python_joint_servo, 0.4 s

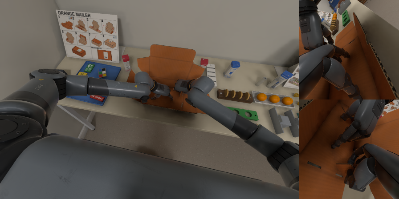R joints 27 41 -56 100 30 -46 -20, 568 -93 42, 39 -24 -89, 31 94 -12, 0, tips 18 39 107, 25 56 109, 6 45 62, -14 42 57. L joints 47 46 -82 99 54 -25 -8, 510 16 14, 16 -3 -99, -23 97 -6, 75, tips 16 19 118, 29 -103 124, 6 -44 75, -13 -40 67. Torso joints 735. Base. Camera 109 14 673, 49 10 -87, 21 -98 0
right.servo_j([0.479, 0.709, -0.975, 1.753, 0.521, -0.810, -0.344])
right.gripper.move(0.000)
right.move_thumb(0.018, 0.039, 0.107)
right.move_index(0.025, 0.056, 0.109)
right.move_middle(0.006, 0.045, 0.062)
right.move_ring(-0.014, 0.042, 0.057)
left.servo_j([0.822, 0.802, -1.434, 1.732, 0.942, -0.444, -0.138])
left.gripper.move(0.075)
left.move_thumb(0.016, 0.019, 0.118)
left.move_index(0.029, -0.103, 0.124)
left.move_middle(0.006, -0.044, 0.075)
left.move_ring(-0.013, -0.040, 0.067)
torso.move(0.735)
base.move(0.000, 0.000, 0.000)

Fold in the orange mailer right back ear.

right.servo_j([0.493, 0.691, -0.989, 1.703, 0.548, -0.793, -0.365])
right.move_thumb(0.020, 0.053, 0.100)
right.move_index(0.024, 0.043, 0.100)
right.move_middle(0.006, 0.045, 0.063)
right.move_ring(-0.013, 0.042, 0.057)
left.servo_j([0.829, 0.774, -1.457, 1.686, 0.952, -0.467, -0.148])
left.gripper.move(0.061)
left.move_thumb(0.018, 0.017, 0.119)
left.move_index(0.028, -0.090, 0.127)
left.move_ring(-0.013, -0.041, 0.066)
torso.move(0.733)
